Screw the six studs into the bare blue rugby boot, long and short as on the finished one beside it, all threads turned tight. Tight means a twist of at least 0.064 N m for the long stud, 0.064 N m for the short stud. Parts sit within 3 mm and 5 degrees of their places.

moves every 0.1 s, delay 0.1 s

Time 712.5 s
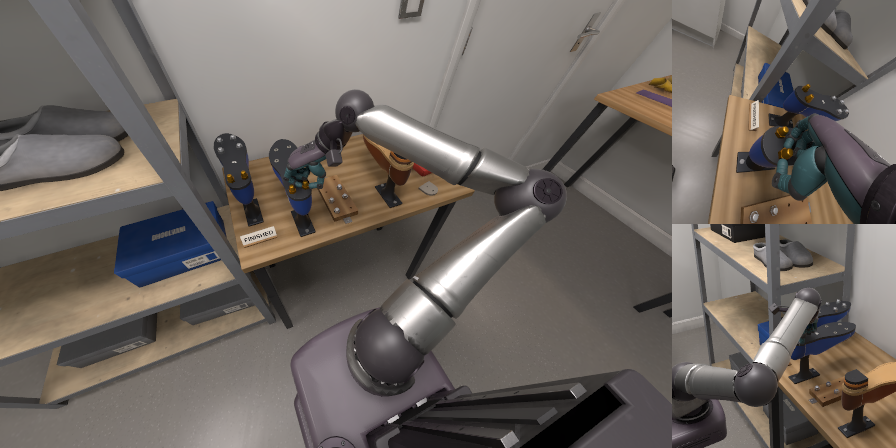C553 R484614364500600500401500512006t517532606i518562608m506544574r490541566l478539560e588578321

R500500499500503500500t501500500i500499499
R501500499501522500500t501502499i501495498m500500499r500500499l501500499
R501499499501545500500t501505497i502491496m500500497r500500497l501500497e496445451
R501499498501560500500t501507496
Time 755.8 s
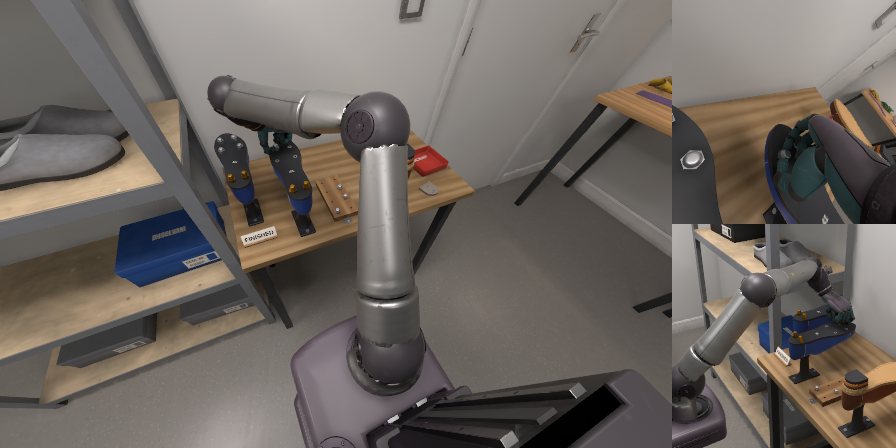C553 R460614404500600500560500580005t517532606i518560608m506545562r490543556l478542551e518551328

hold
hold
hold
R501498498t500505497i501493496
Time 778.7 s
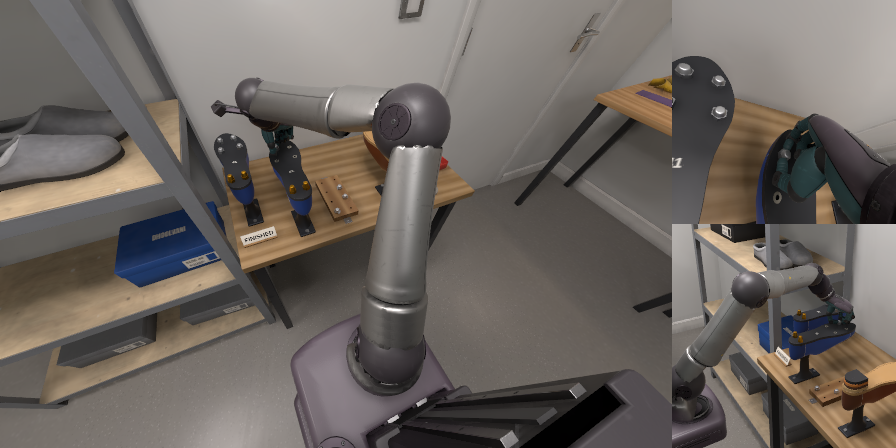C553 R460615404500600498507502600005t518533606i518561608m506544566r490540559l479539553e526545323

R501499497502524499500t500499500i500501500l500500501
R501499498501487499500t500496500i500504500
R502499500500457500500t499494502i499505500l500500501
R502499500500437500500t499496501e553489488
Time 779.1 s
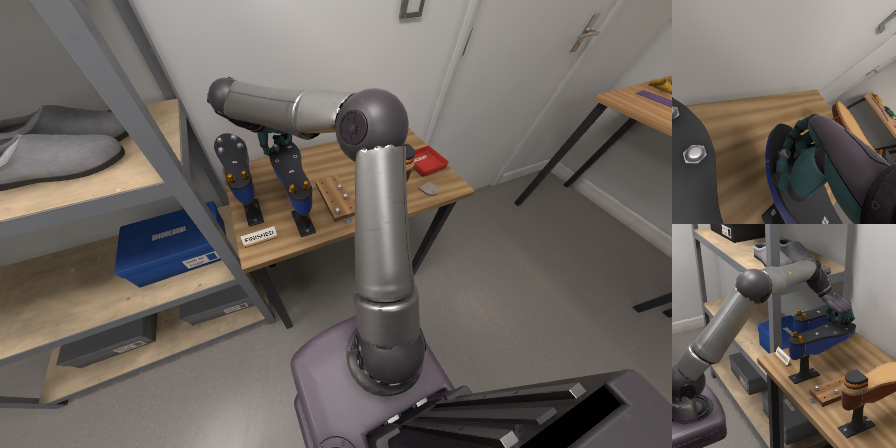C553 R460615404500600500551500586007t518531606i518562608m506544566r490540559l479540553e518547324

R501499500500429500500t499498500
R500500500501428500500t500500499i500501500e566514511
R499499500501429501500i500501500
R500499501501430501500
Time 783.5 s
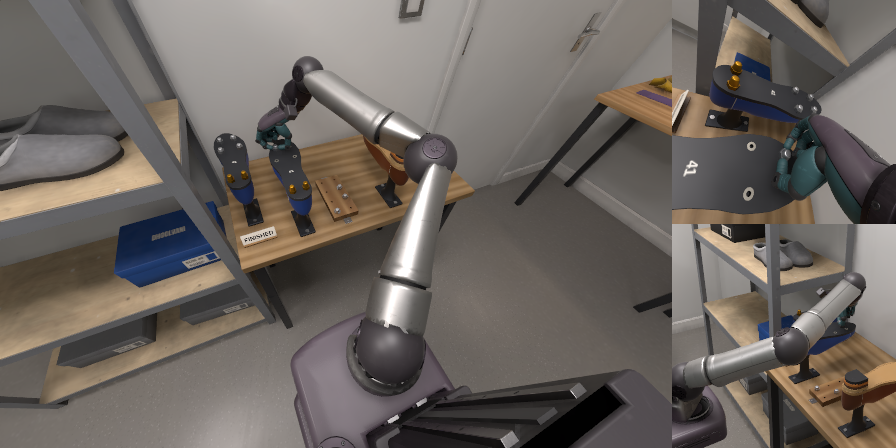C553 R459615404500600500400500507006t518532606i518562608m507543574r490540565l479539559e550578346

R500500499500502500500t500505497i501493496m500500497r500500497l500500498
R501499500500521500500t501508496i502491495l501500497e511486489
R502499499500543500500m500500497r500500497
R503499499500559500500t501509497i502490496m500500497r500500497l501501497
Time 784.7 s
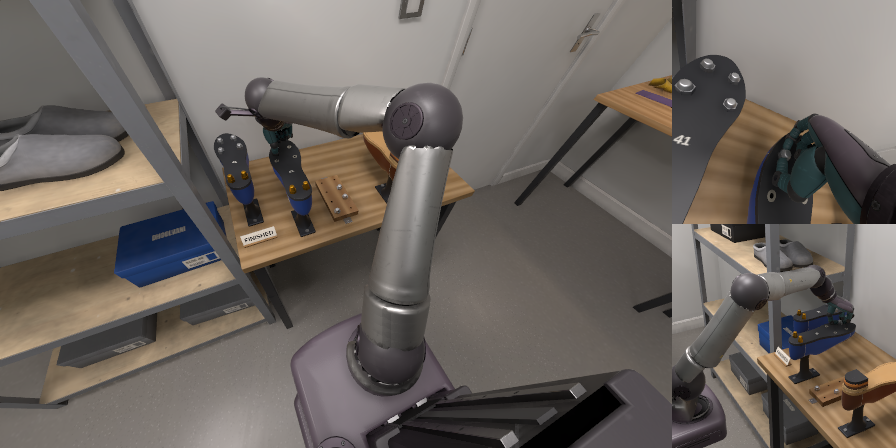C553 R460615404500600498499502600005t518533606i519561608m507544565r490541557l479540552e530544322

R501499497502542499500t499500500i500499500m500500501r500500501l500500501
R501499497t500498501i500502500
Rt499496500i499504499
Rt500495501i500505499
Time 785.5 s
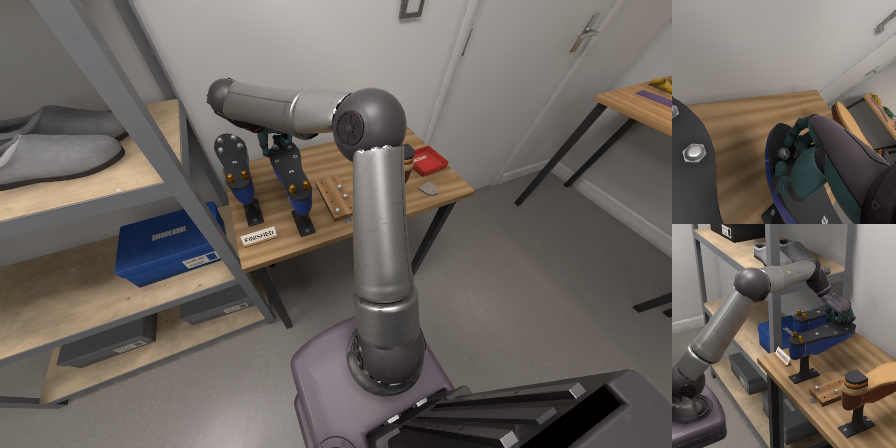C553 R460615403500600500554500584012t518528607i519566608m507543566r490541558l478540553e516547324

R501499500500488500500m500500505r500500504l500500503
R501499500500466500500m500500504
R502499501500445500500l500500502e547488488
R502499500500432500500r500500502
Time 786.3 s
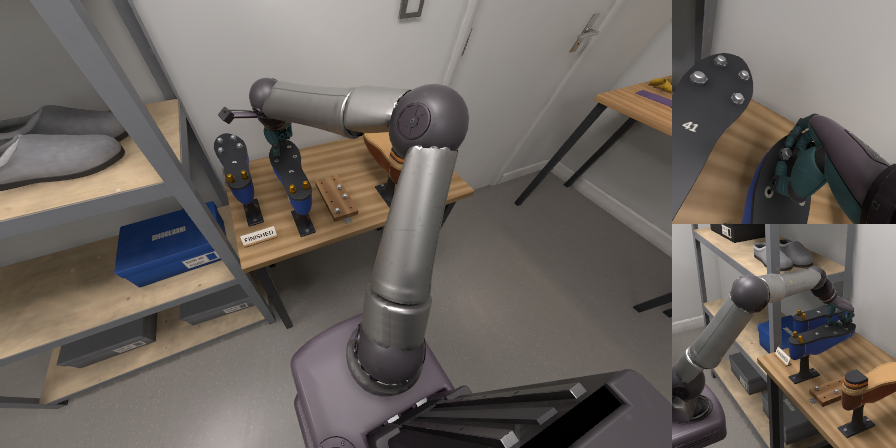C553 R459615404502600498469502595012t518528606i518566607m507543574r490541565l478540558e537546323

R500498502501431502500i499501502l500499501
R500498501500429502500
R500498500500432502500t500505500i500496501e500572549
R501500500500450502500i501495500
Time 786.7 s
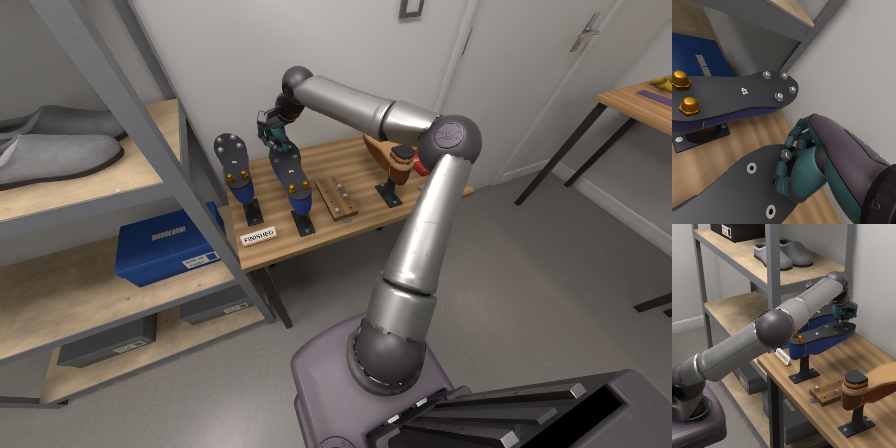C553 R459615404502600500417502556012t518528606i517567608m507543574r490540566l479540559e552565338

Ri501494499
R501500499500488501500t500498500i501494499
Ri500497500
Rt500501499i501497498
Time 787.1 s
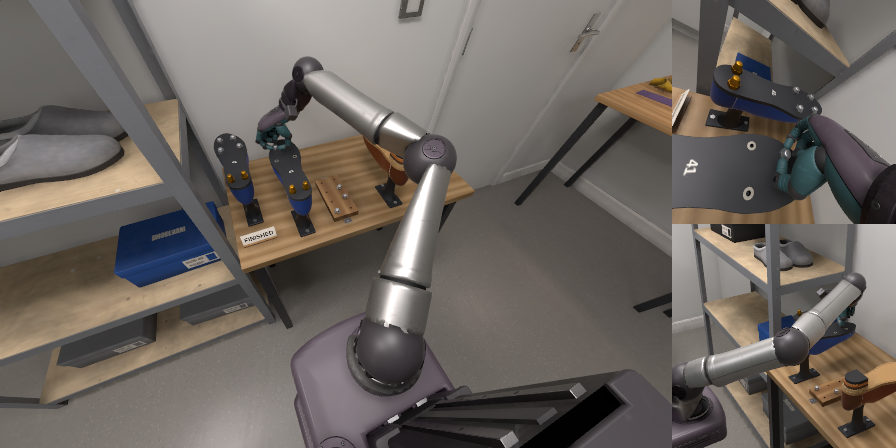C553 R459615404500600500400500507006t518531606i518562608m507543574r490540566l478539559e550578346

R501499499500504500500t500506498i501494497m500500497r500500497l501500497
R502499499500522500500t500509497i501492495
R502499499500542500500i501492496m500500497
R502499498500557500500t501508497i502490495m500500497r500500497l501500498e506442460
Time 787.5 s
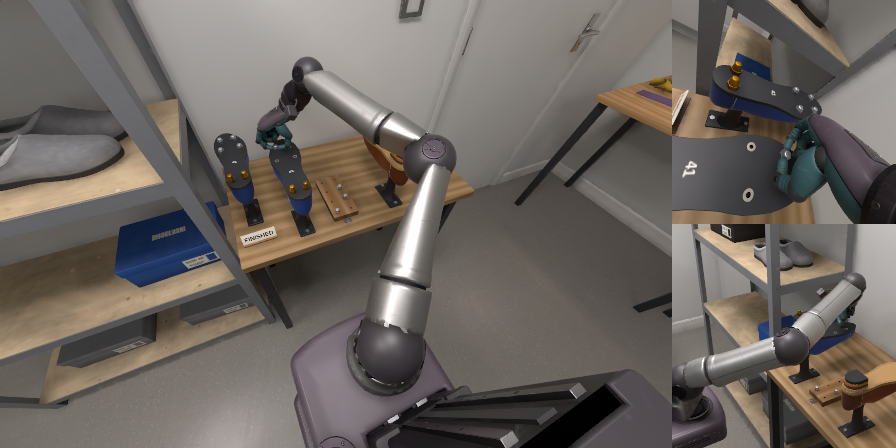C553 R459615404500600500400500508006t518532606i518560608m507543572r490540564l479539558e551577345

R502499498500564501500m500500497l501500498
R502500498501567501500m500500497r500500497l500500498e468430449
R502500497501568501500m500500497r500500497l500500498
R502500497501568501500m500500497l500500498
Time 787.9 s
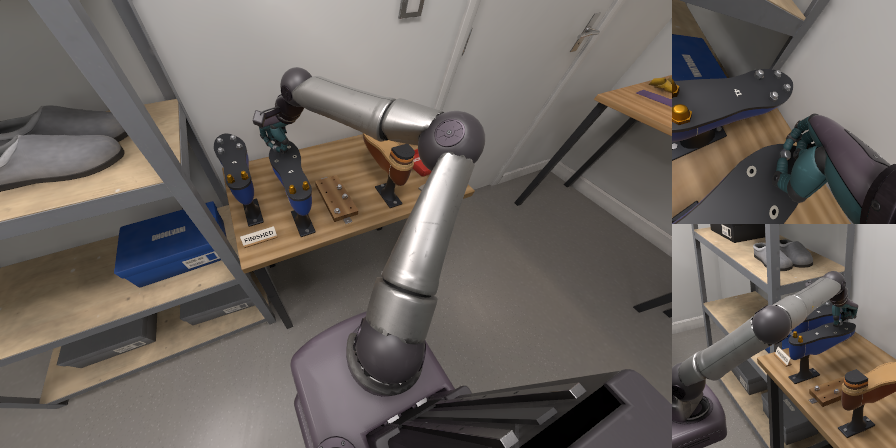C553 R459615404501600499428502570005t518533606i518561608m507543568r491540561l479539555e549557332

R502499497502568501500e437467470
R502499497502568500500t500507497m500500497r499501498l500501498
R502499497502569500500
R501499497502569500500e442511511
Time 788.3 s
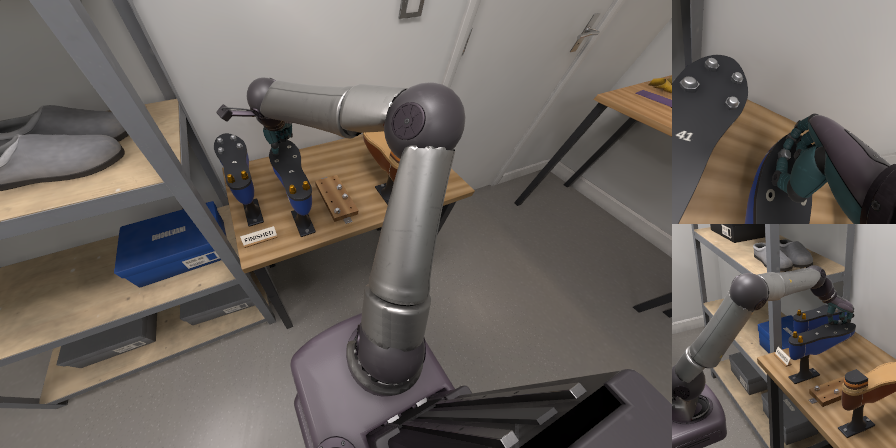C553 R459615404500600498485502599005t519533606i518561608m507543565r491540559l479539553e531544321

R501499496502564499500t499505498i501493497m500501499
R501499497501546499500t500502499i500498499m500500501
R501499497501521499500t500499500i500501500r500500501l500500501
R501499498500488500500t500496500i500504500
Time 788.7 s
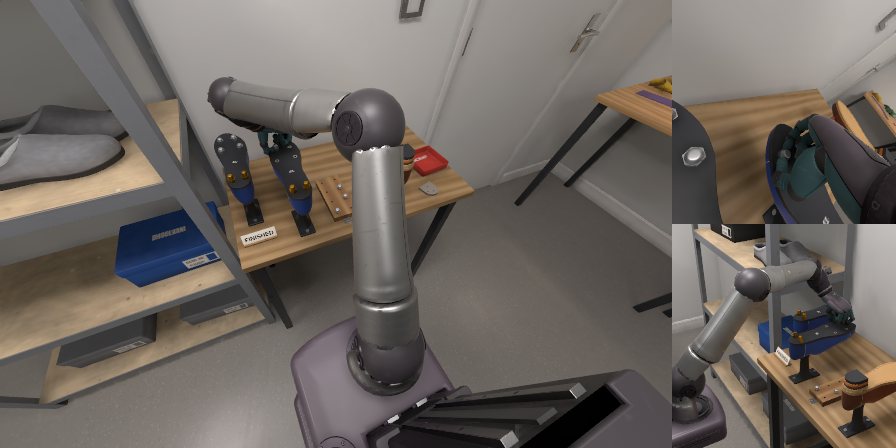C553 R460615404499600500555501584005t519533606i518561608m507544563r490541557l479540552e514548325

R502499499500462500500t500494502i500505500e531486488
R502499500500445500500t500496500
R501499501500438500500
R500499500501435500500e556497496
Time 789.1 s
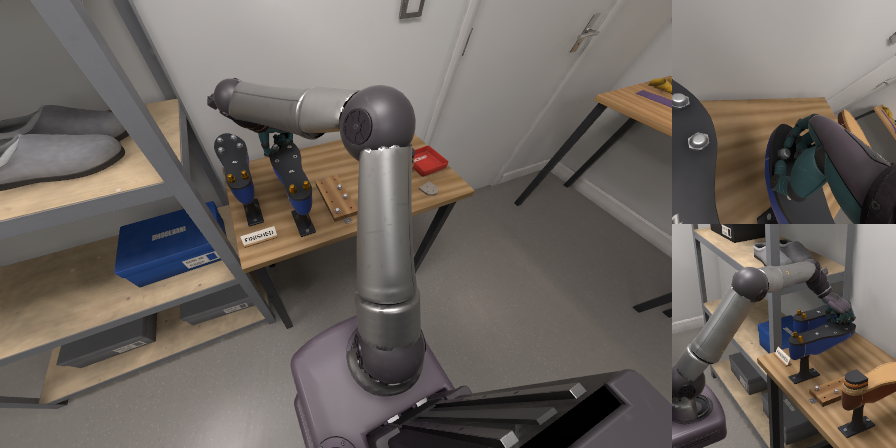C553 R460615404500600499537501593012t519528607i518565608m507543564r490540558l478540553e520545322

R500499500501434500500i499501500
R500499501501434501500
R500499501501434501500i499501500e563543536
R500499502501434502500
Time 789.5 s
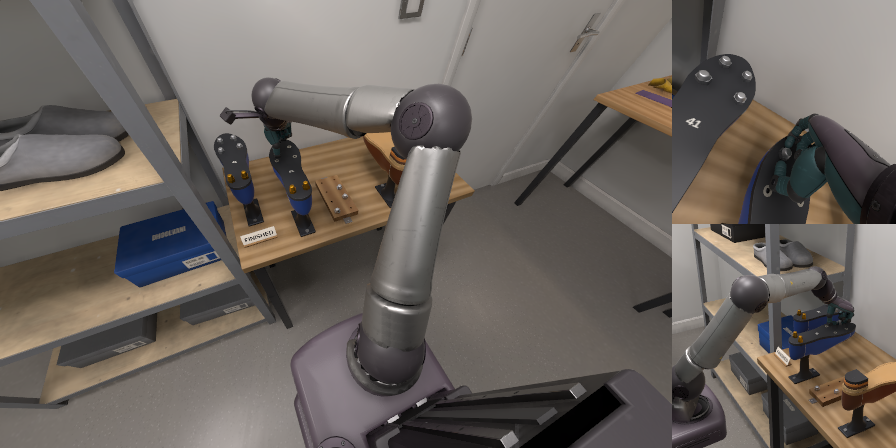C553 R459615404502600499466502594012t519528606i517566607m507543564r490540558l478540553e537546323

R500498502500434502500i500502501
R501498502500434502500
R500498501500438502500t498505501i500496501m499500510r500500508l501499507e502568546
R501499500500455502500
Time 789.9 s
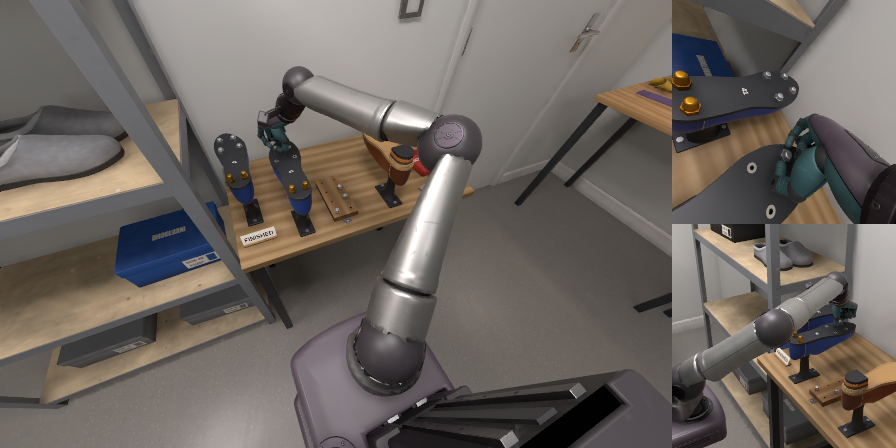C553 R459615404502600500412502548013t519528606i517568608m507543564r490541558l478540553e552565338

Ri500495500
Rt500499500i501495500l500500502
Rt500496500i501495500
Ri500497500
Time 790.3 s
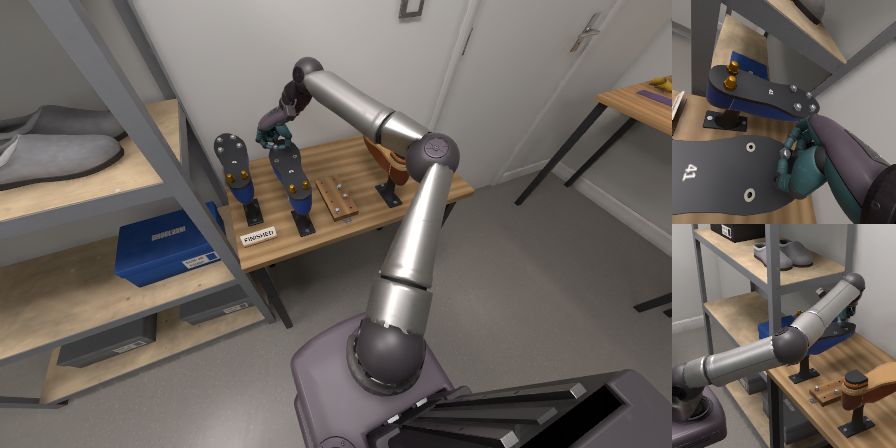C553 R459615404500600500401500512006t517532607i518563608m506543574r490540566l479539559e551577345

Rt500502499i500497498m500500499r500500499l500500499
Rt501507497i501494496m500500497r500500497l500500497
Rt501510496i502492495l501500497
Rm500500497r500500497
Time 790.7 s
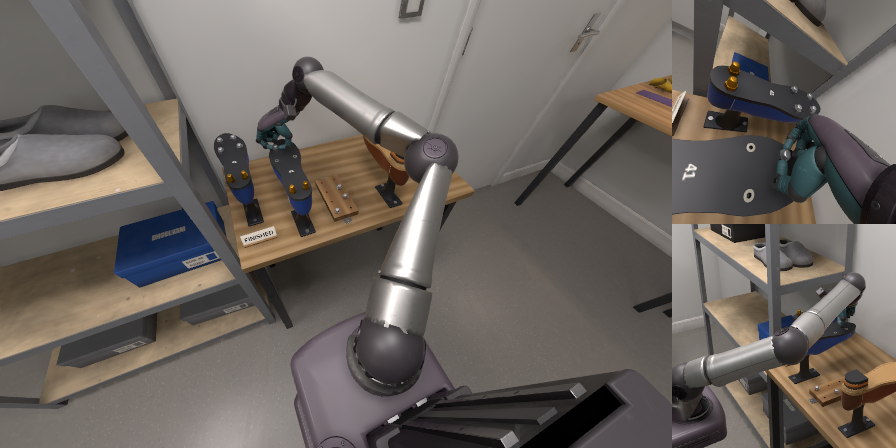C553 R459615404500600500401500510006t517531606i518560608m506543573r490541565l478539559e551577345

R501499499500504500500t501508497i502490495m500500497r500500497l501501497
R501499498500522500500m500500497
R501499498500541500500m500500497r500500497
R502500498501556500500m501500497r500500497l500500498e501441459
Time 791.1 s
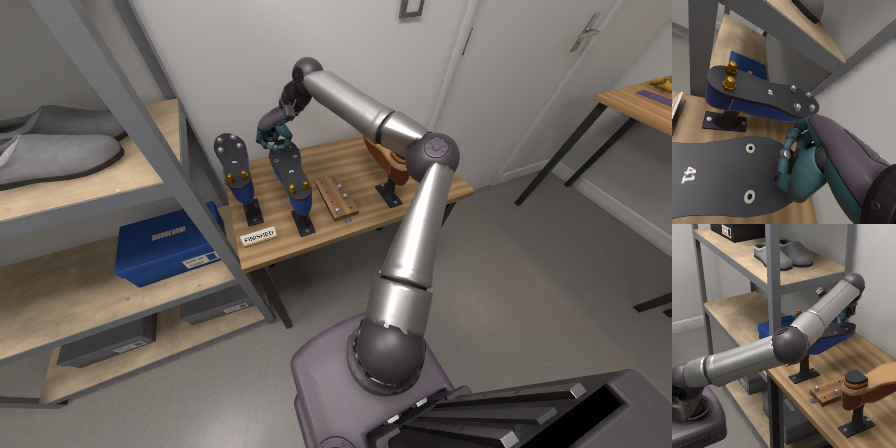C553 R459615404500600500401500517004t517533606i519560608m506543569r490540561l479540555e551575344

R502500498501563500500
R502500497501565501500m500500497r500501497l500500498
R502500497501566501500e448440452
R502500497501566501500
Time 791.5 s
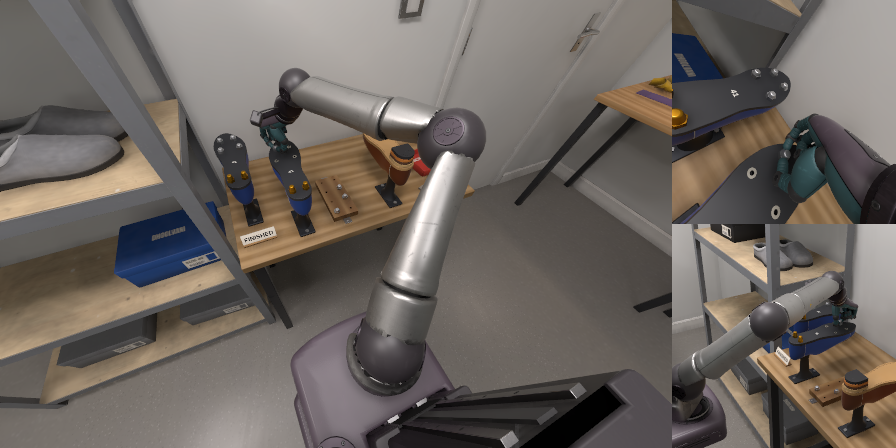C553 R459615404501600499431501573004t517533606i519561608m507543566r490540558l479540553e548555330

R502500497501566501500m500501498r500501499l500501499e439472474
R502499497502567500500
R501499497502567500500
R501499497502567500500m500501499r499501499l500501499e444512512
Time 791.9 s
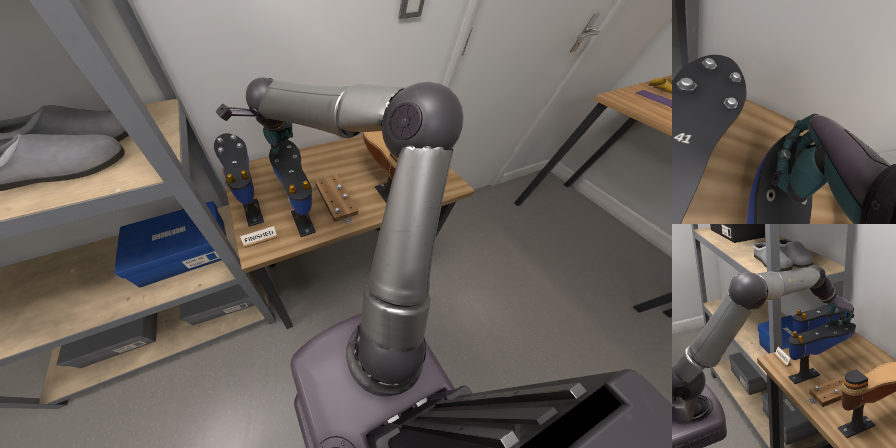C553 R460615404500600498497502600005t518533606i519561608m506544563r490542557l478541552e530544321

R501499497502562499500t500505498i500493497
R501499497501545499500t500502499i500498499r500501500l501500500
R501499497501520499500t500499500i500501500m500499501r501499501l500499501
R501500498500485500500t500496500i501504500
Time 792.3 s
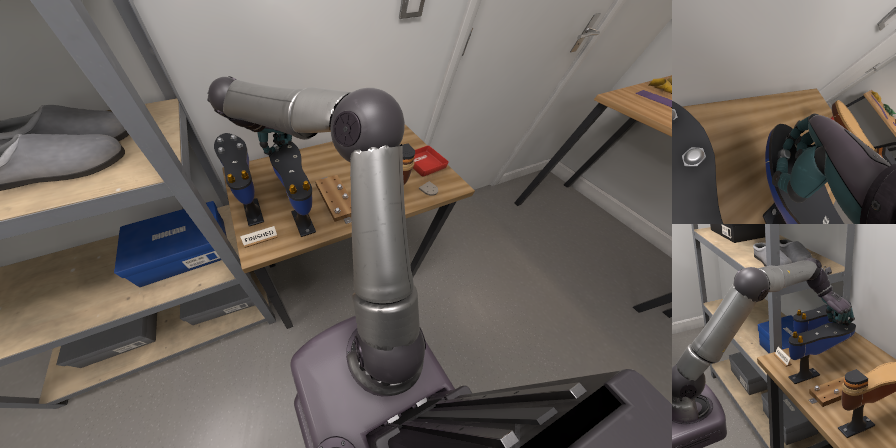C553 R460615404499600500555501583005t518533606i518561608m506545562r490543556l478542551e514548324

R501500500500456500500t500494502i500505500e536484487
R501499500500437500500t500495501
R501499500500429500500t500498500e559490490
R500500500500428500500t500500499i500502500
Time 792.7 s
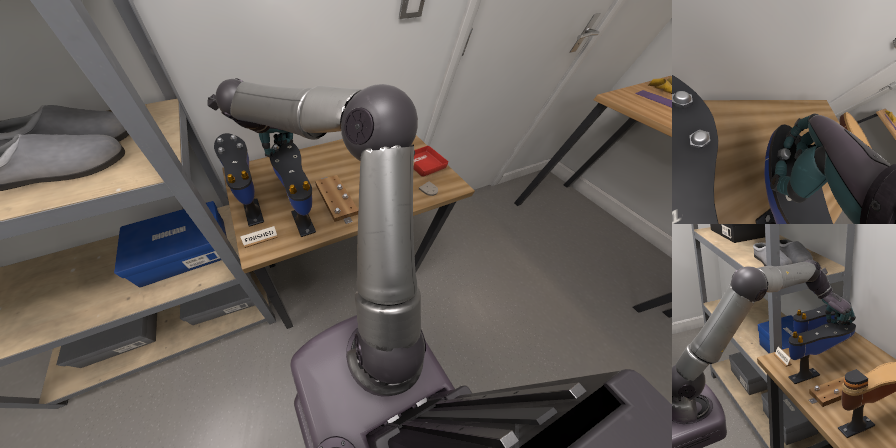C553 R460615404500600499532501595012t518528607i519565608m506544563r491541557l478541552e521545322

R500500500501429500500e565518516
R499500501501430501500
R500499501501431502500
R500498501501431502500i500501502e551569551
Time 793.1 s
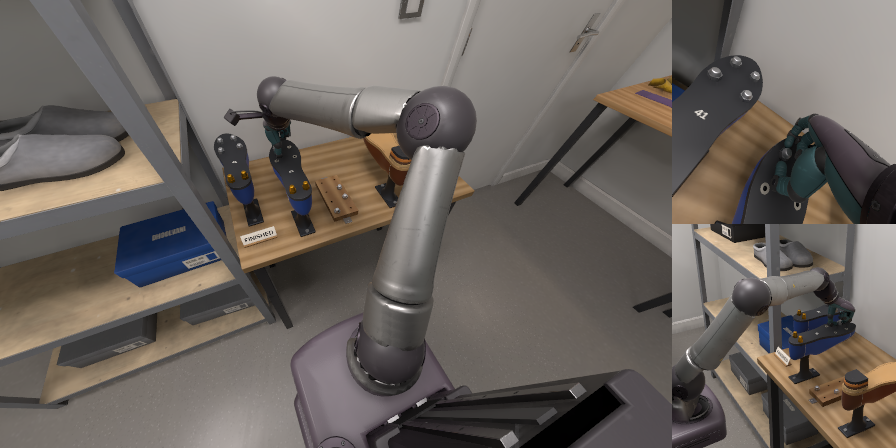C553 R459615404502600499456502590013t518528606i518566607m506544563r491541557l478541552e540548325

R500498501501430502500t499501500i499501502m500500502r500500502l501500502
R501499501500442502500t499505500i499496501m500499511r499499509l501498508
R501499501500463502500
Rt500504500i500495500m500500508
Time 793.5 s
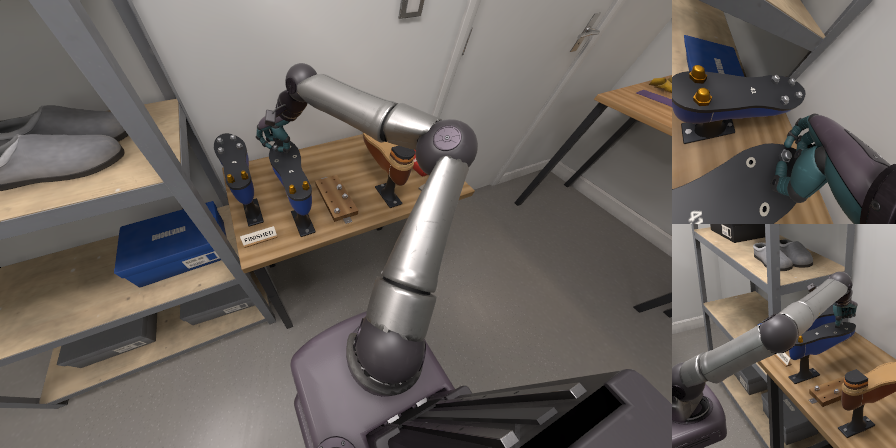C553 R459615404501600500407501537011t517529606i518566608m506543566r491541560l479540554e552568340

R500499499500493501500t500501500i500495500
R500500499t500497500i500495500
Rt500498499i500499499
R501500499500509500500t501503498i501497497m500500499r500500499l500500499
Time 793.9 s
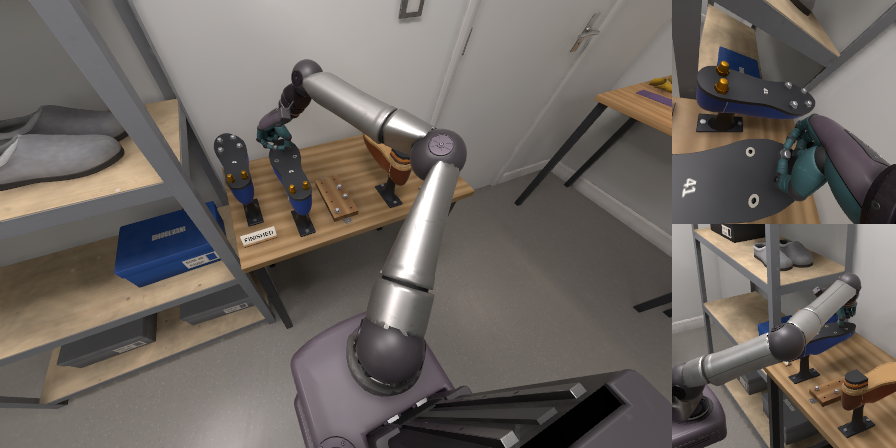C553 R459615404500600500402500522006t517531606i518561608m506543574r490540566l479539560e552573343

R502500499500523500500t501507497i501494496m500500497r500500497l501500497
R502499498500537500500t501508497i502492496e502463474
R502499498500544500500m500500497r500500497
R502500498500547500500t501508497i502490495m500500497r500500497l501501497
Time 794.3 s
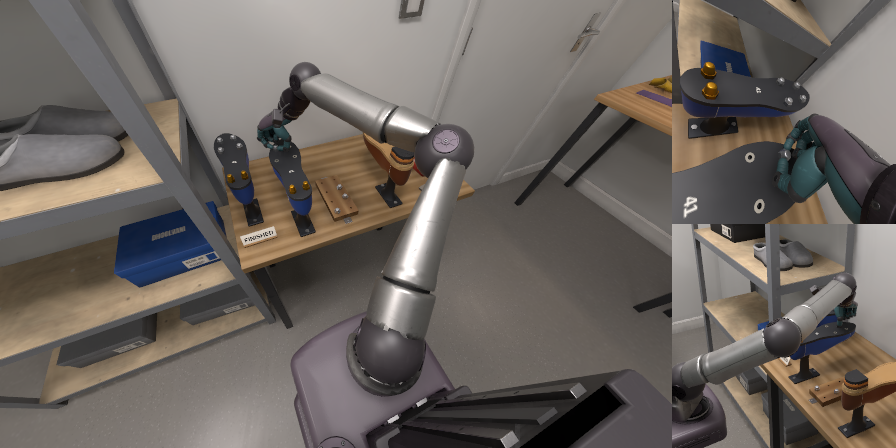C553 R459615404500600500408500540005t517532605i518561607m506543572r490540563l479539557e553568339

R502500498501548500500m500500497
R502500498501549500500i501490495m500500497r500500497e461452462
R502500498501549501500m500500497r500501497l500500498
R503500498501541501500
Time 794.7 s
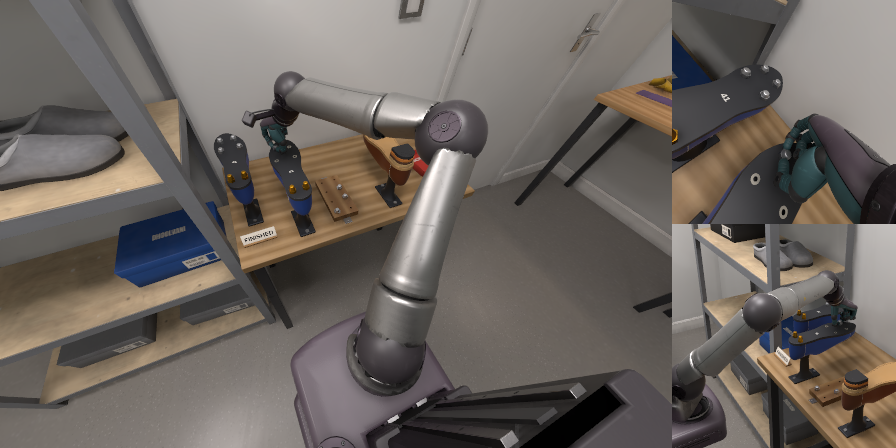C553 R459615404501600499440501580005t515533606i519562608m506543568r490540560l479540555e545551327

Rt505507497m500500497l500500498
R504500500501514500500t503503499i500495498m500500499l501500500
Rt499500500i500499500m500500501r500499501l500500501
R505499500t499498500i500502500m500500502
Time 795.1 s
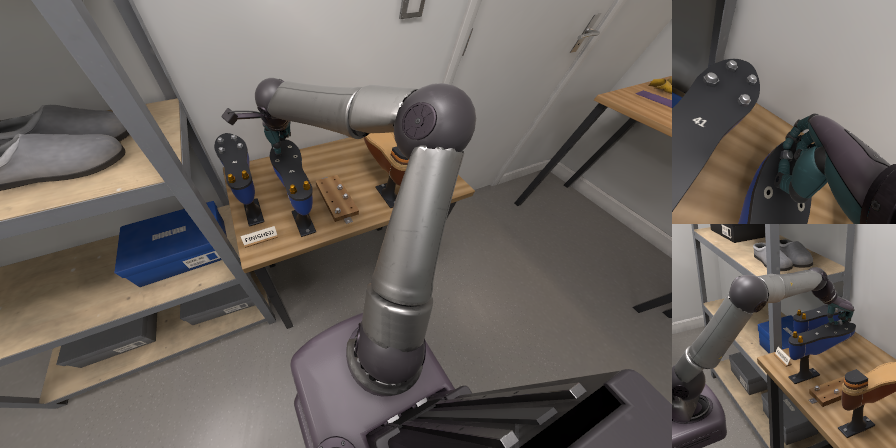C553 R459615404500600500471500596005t515532606i519562608m506543565r490541558l479540553e536545321

Rt499495501i500505500l500500501
Rt499495501
Rt499497500
Rt501499499i499501499m500500503r500500502l501500502
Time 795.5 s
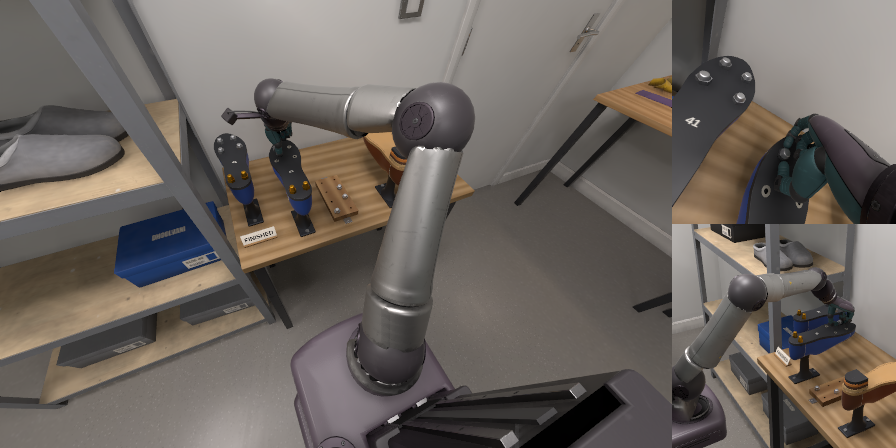C553 R460615404500600500473500596012t514528607i519566608m506543567r490540559l479540554e535544320

Rt502500499m500500505l500500504
Rt503500500i499500500m500500505
Rm500500504r500500502l500500503
R500498499t501498500i499501500r500500502
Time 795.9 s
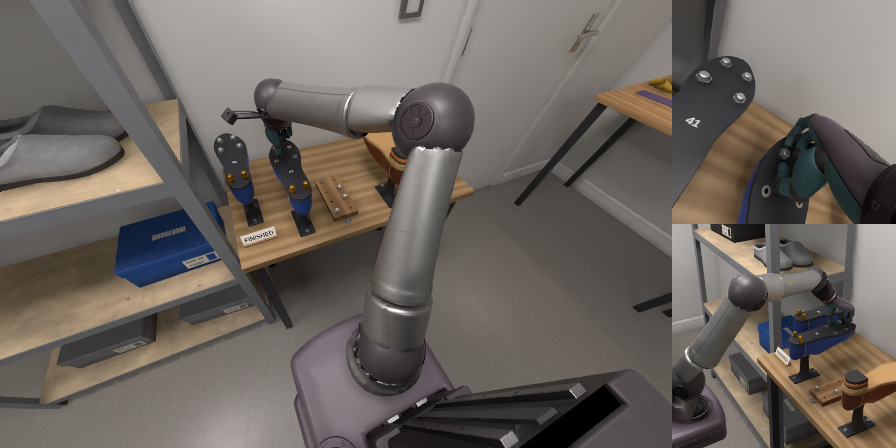C553 R460615404500600500473500596013t515527606i518567607m506543571r490540561l478539557e535544320

R501491499m500500502r500500502
R502481499t501499500r500500502l500500501
R508472499r500500502
R517467499500499500500r500500502
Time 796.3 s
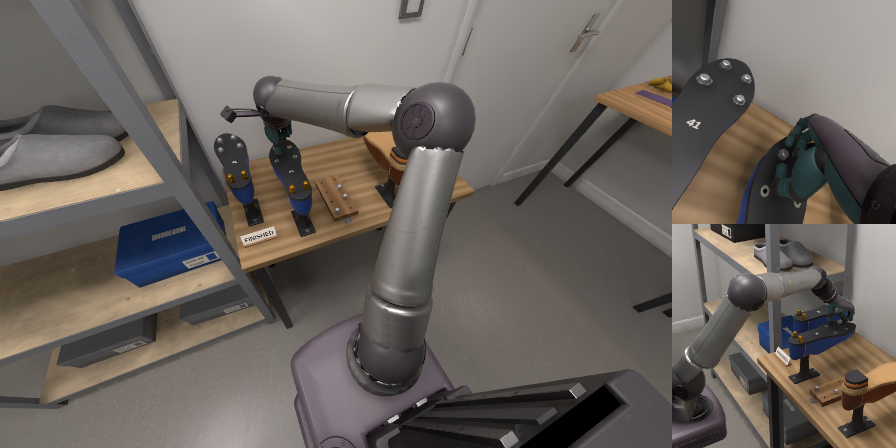C553 R460614404500600500473500596015t516526606i517568607m506543574r490540563l479539559e535544320

R535473498500496500500e525494485
R551480497500492500500r500500501e538496481
R564490497500489500500
R569495496500487500500
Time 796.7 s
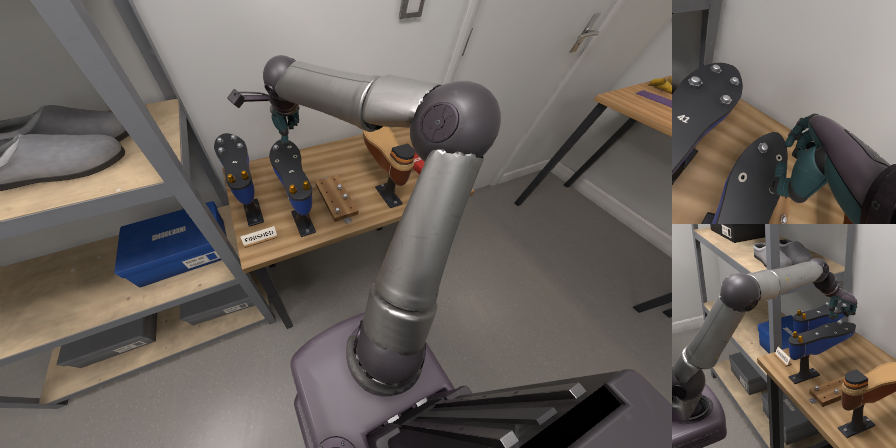C553 R469604404500600500470500595015t517526606i517568607m506543574r490540566l478539559e542542315

R571498496500487500500
R570501496500487500500e552511482
R568508496499487500500
R561519496499487500500
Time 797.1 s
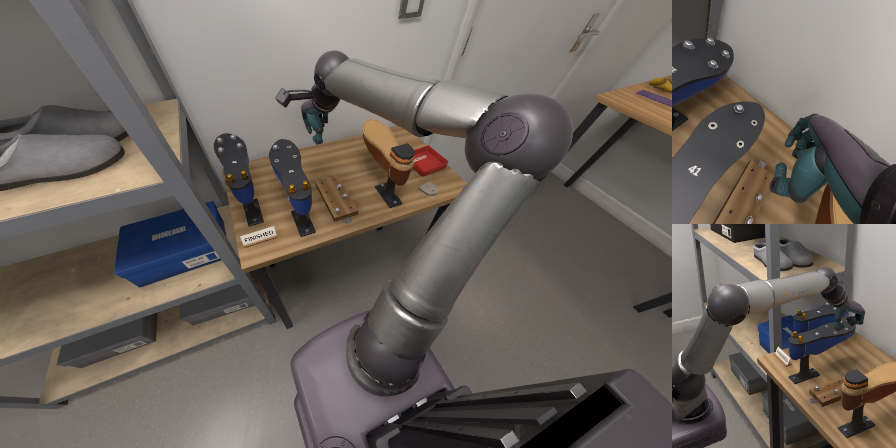C553 R491603403500600501457500590015t517526606i517568607m506543574r490540566l478539559e557542308

R544537497500487500500
R525553498500487500500
R511563499500487500500e528531519
R504567499500487500500e524534524
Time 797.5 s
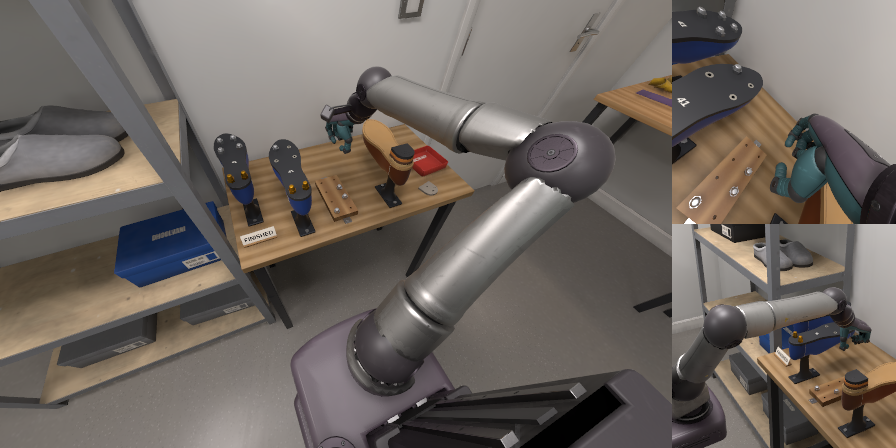C553 R506613402500600500444500583015t517526606i517568607m506543574r490540566l478539559e571550307

R501565498500487500500e522535524
R500559498500487500500
R499549498500487500500
R499538499500488500500
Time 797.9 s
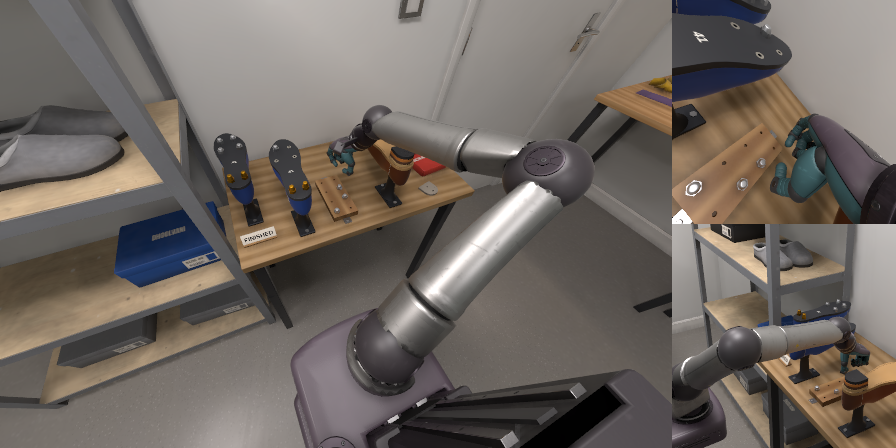C553 R507634402500600500433500574015t517526606i517568607m506543574r490540566l478539559e579561315

R500524499
R500512499501495500500
R500503499501498500500
hold
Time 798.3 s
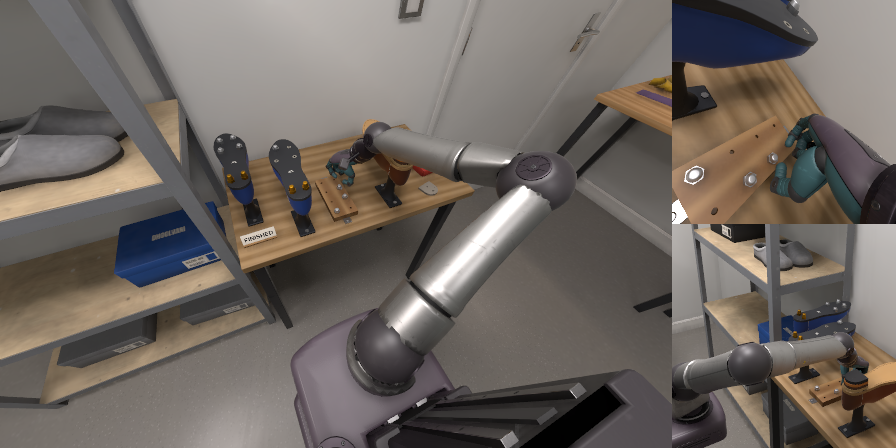C553 R507644402500600500425500566015t517526606i517568607m506543574r490540566l478539559e582568319

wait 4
R499499499
hold
hold
hold
R500507498
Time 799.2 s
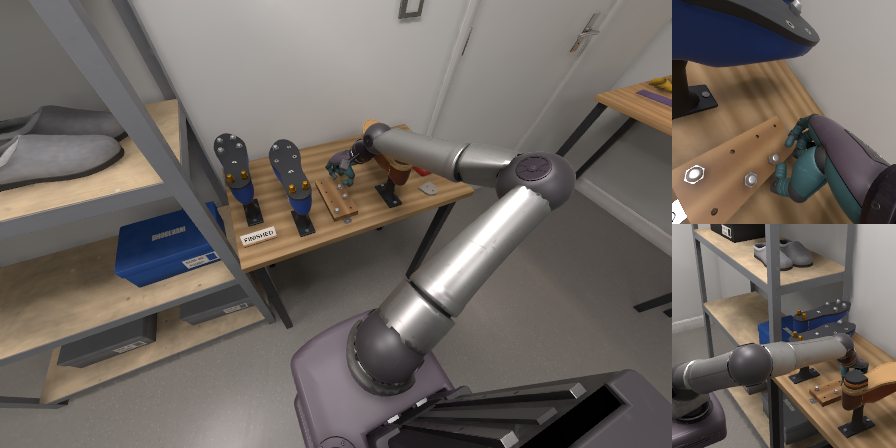C553 R507644402500600500425500566015t517526606i517568607m506543574r490540566l478539559e582568319

R499514498500499500500
R499518498
R499518499500498500500
R500515499
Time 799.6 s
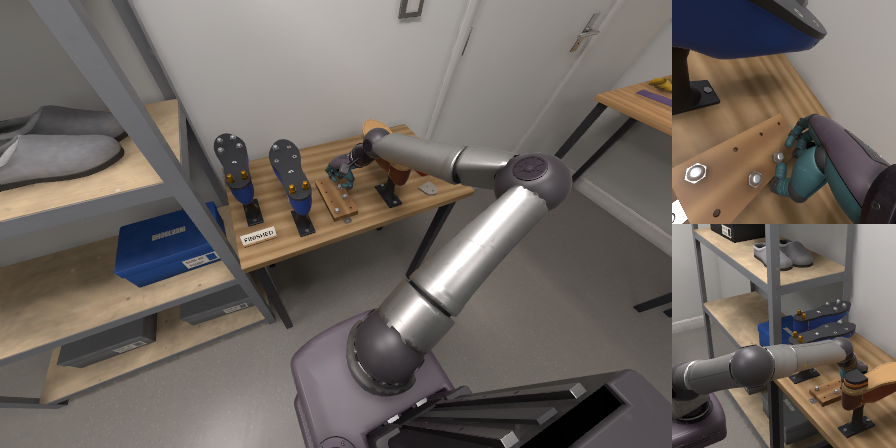C553 R507648402500600500424500565015t517526606i517568607m506543574r490540566l478539559e582569320

R500512499
R500508499
R500506499t500505500i500495500
hold
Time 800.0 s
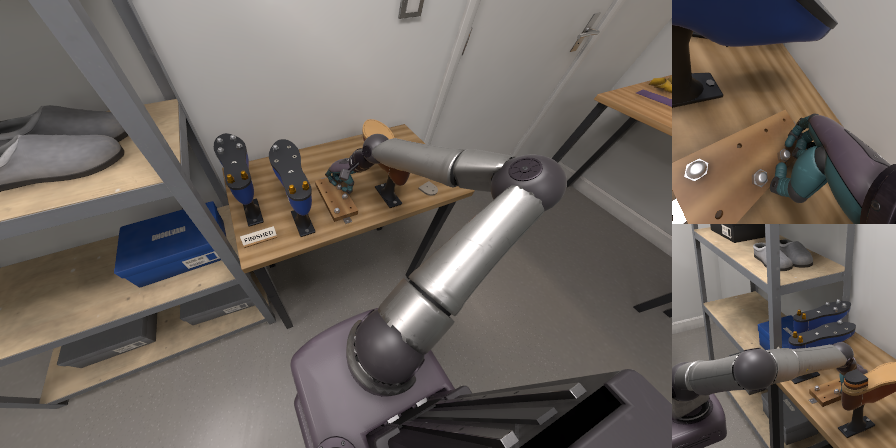C553 R507652402500600500423500564015t517526606i517568607m506543574r490540566l478539559e583571321

hold
Ri500496501
Rt500501500i500496501
Rt500501500i500496500
Rt500503500i500495500
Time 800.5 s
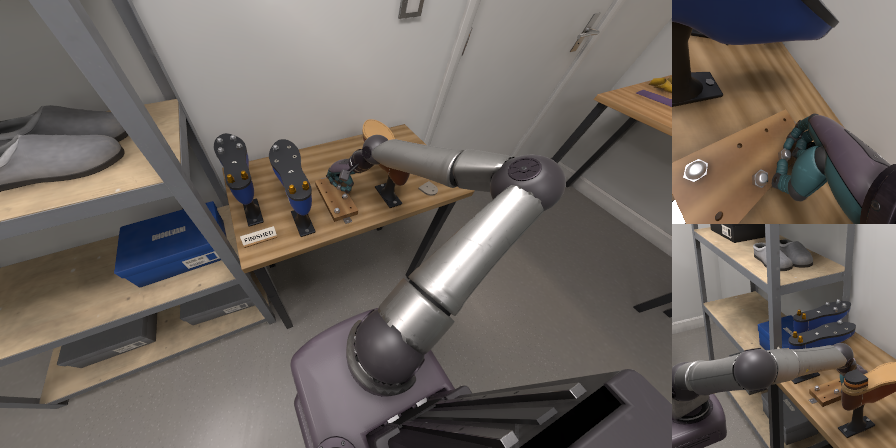C553 R507653402500600500423500564007t517531606i518561608m506543574r490540566l478539559e583572322

Rt500501499i500499499
Rt501503498i501496498m500500497r500501498l501500498
Rt501506496i501494496r500500497
Rm500500497l501500497
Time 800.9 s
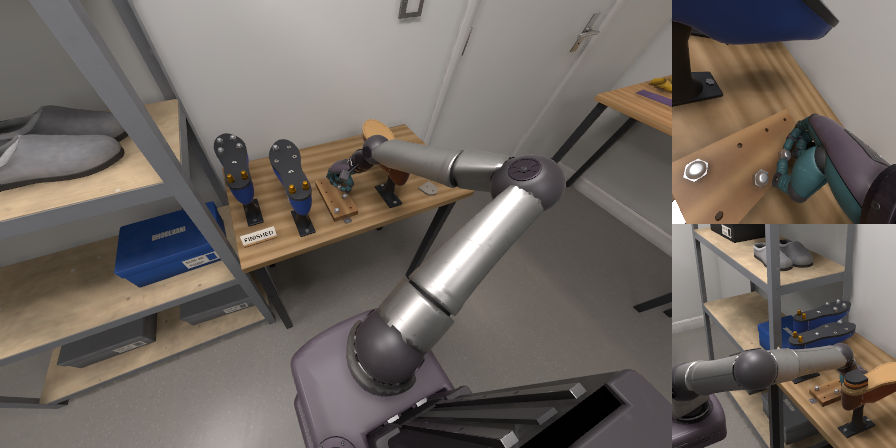C553 R507653402500600500423500564005t518532606i518560607m506543573r490541565l479539558e583572322

Rt500507497i501492497m500500497r500500497
R501496499m500500497r500500497l500500498
R500492499m500500497r500500497l500500498e502500498
R500485499m500500497r500500497l500500498
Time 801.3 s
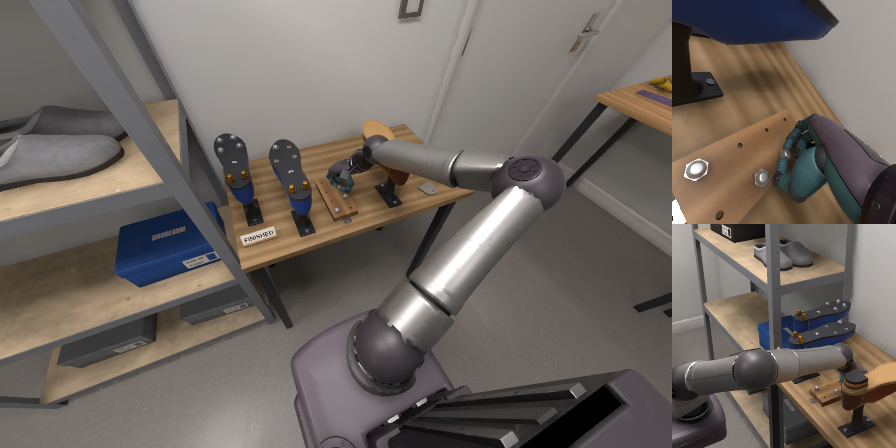C553 R507652402500600500423500564005t518533606i518561608m507543569r490540561l479540556e583572322

R500480499
R500473499m500500497r500501497l500501498
R500466499
R500455499m500500497l500501498
